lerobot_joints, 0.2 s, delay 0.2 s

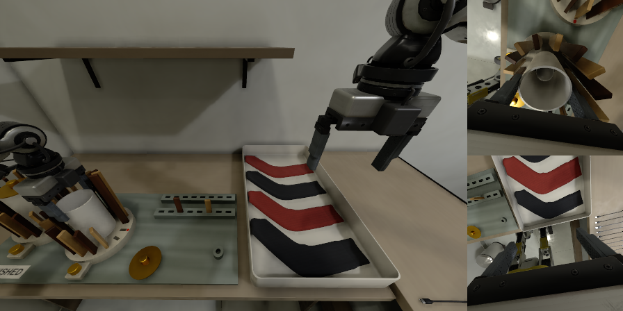R joints 129 51 -101 115 -60 98 -117, 353 -197 375, 0 0 -100, 0 -100 0, 110. L joints 95 80 -100 97 -90 86 -73, 401 450 184, 0 0 -100, 100 2 0, 84. Torso joints 438. Base. Camera 128 2 547, 82 2 -58, 2 -100 0
{"right_j1.pos": 129.2, "right_j2.pos": 51.3, "right_j3.pos": -101.4, "right_j4.pos": 114.8, "right_j5.pos": -59.9, "right_j6.pos": 97.7, "right_j7.pos": -116.9, "right_grip.pos": 100, "left_j1.pos": 95.3, "left_j2.pos": 80.2, "left_j3.pos": -99.5, "left_j4.pos": 96.9, "left_j5.pos": -89.7, "left_j6.pos": 85.7, "left_j7.pos": -72.5, "left_grip.pos": 76, "t1.pos": 437.5, "forward.pos": 0.0, "left.pos": 0.0, "turn_left.pos": 0.0}

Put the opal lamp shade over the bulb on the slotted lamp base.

{"right_j1.pos": 129.2, "right_j2.pos": 51.2, "right_j3.pos": -101.4, "right_j4.pos": 114.7, "right_j5.pos": -59.9, "right_j6.pos": 97.7, "right_j7.pos": -116.9, "right_grip.pos": 100, "left_j1.pos": 94.8, "left_j2.pos": 80.1, "left_j3.pos": -99.7, "left_j4.pos": 96.7, "left_j5.pos": -89.8, "left_j6.pos": 85.0, "left_j7.pos": -72.6, "left_grip.pos": 90, "t1.pos": 437.5, "forward.pos": -0.1, "left.pos": 0.1, "turn_left.pos": 0.0}
